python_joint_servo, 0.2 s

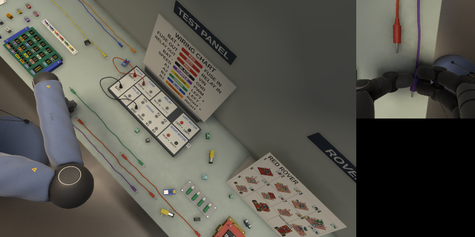R joints 91 46 -117 130 -69 -16 -23, 518 -226 4, 0 0 -100, -97 -24 0, 4, tips 0 -15 158, 15 11 160, -15 11 160. Torso joints 720. Base. Camera 619 -747 1277, 28 17 -94, 83 -53 15
arm.servo_j([1.595, 0.811, -2.042, 2.277, -1.208, -0.279, -0.400])
arm.gripper.move(0.004)
arm.move_thumb(0.000, -0.015, 0.158)
arm.move_index(0.015, 0.011, 0.160)
arm.move_middle(-0.015, 0.011, 0.160)
torso.move(0.720)
base.move(0.000, 0.000, 0.000)

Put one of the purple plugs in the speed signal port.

arm.servo_j([1.614, 0.820, -2.025, 2.292, -1.219, -0.256, -0.349])
arm.gripper.move(0.000)
arm.move_thumb(0.000, -0.011, 0.156)
arm.move_index(0.015, 0.008, 0.158)
arm.move_middle(-0.015, 0.007, 0.158)
